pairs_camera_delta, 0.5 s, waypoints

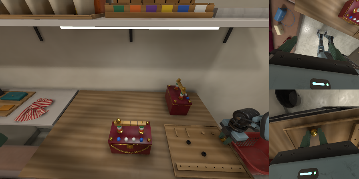R 516 290 618, 1 80 60, 4 60 -80, 27. L -326 103 201, 0 80 60, 99 -7 9, 110. Base. Head -7 37. Camera 1409, 0 -80 -60

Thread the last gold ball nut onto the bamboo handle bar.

R: position x=+0 y=-10 z=-8 rotation rx=+0.0 ry=-0.2 rz=+0.3 grip=-27 | L: rotation rx=+0.0 ry=-0.1 rz=-0.1 | base forward=+0 left=+0 turn_left=+0.0 | head pan=-0.1 tilt=+0.0
